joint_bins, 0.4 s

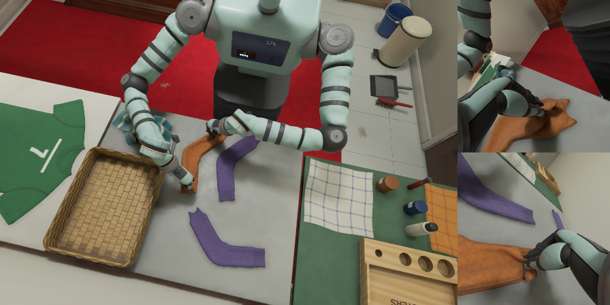R joints 50 44 -33 92 95 -80 -2, 550 -149 30, 0 0 -100, 46 89 0, 0, tips 12 33 106, 19 43 106, 2 40 106. L joints 76 27 -76 108 94 -62 2, 332 -98 29, 0 0 -100, 27 96 0, 0, tips 14 -33 106, 19 -44 106, 3 -40 106. Torso joints 203. Base. Camera 798 -2 883, -42 -3 -91, -20 98 6

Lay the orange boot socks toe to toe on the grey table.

129 126 127 126 126 129 128 78 126 95 135 130 154 134 128 149 131 126 130 128 129 128 129 125 82 126 162 135 129 101 134 127 107 131 128 128 128 128
